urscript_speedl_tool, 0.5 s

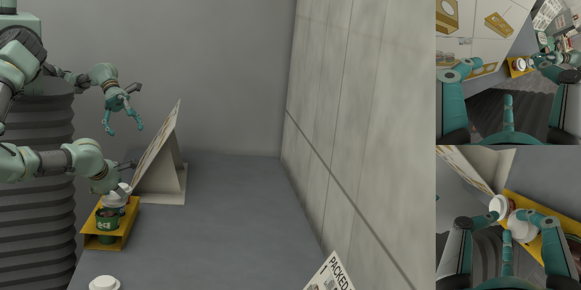R -256 563 1373, 17 63 75, -15 77 -62, 37, tips 0 -27 146, 23 11 146, -24 11 146. L -276 454 1682, 46 57 -68, 20 -81 -55, 98, tips 0 57 147, 49 -28 147, -49 -28 147. Base. Camera 683, 2 29 96, 100 -6 0

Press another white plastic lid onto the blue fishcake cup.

speedl(in_tool([-0.001, 0.040, 0.023, 0.00, 0.00, 0.00]), a=5) # right
rq_move(183) # right
set_thumb([0.000, 0.000, 0.000]) # right
set_index([0.004, 0.001, 0.001]) # right
set_middle([0.002, 0.006, 0.001]) # right
speedl(in_tool([-0.001, 0.000, -0.001, 0.00, 0.00, 0.00]), a=5) # left
rq_move(78) # left
set_thumb([0.000, 0.000, 0.000]) # left
set_index([0.000, 0.000, 0.000]) # left
set_middle([0.000, 0.000, 0.000]) # left
set_base([0.000, 0.000, 0.000])
